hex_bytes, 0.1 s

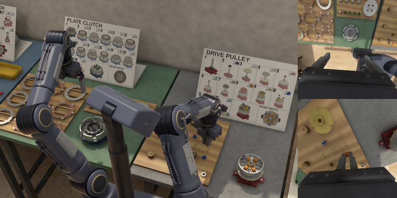R 159 1346 1116, 0 100 0, 69 0 -72, 12. L -374 1076 1198, 0 100 0, 93 0 -37, 110. Base. Camera 1432, -4 70 72, 100 6 0

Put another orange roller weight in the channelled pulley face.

8228937B58048008F6FFF800800800800800800000800800800
